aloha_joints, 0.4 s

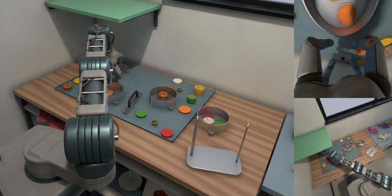R joints 82 -123 71 20 11 62 -48, 607 237 96, 39 22 -89, 16 94 30, 78, tips 0 -49 157, 49 0 157, 0 48 158, -48 0 158. Torso joints 581. Base. Camera -223 -524 667, 70 46 -55, 56 -83 2
[1.437, -2.147, 1.240, 0.348, 0.193, 1.089, -0.829, 0.49, 0.000, -0.049, 0.157, 0.049, 0.000, 0.157, 0.000, 0.048, 0.158, -0.048, 0.000, 0.158, 0.581, 0.000, 0.000, 0.000]

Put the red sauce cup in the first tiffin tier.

[0.999, -1.909, 1.236, 0.355, 0.331, 1.143, -0.796, 0.49, 0.000, -0.049, 0.157, 0.049, 0.000, 0.157, 0.000, 0.048, 0.158, -0.048, 0.000, 0.157, 0.583, 0.000, 0.000, 0.000]
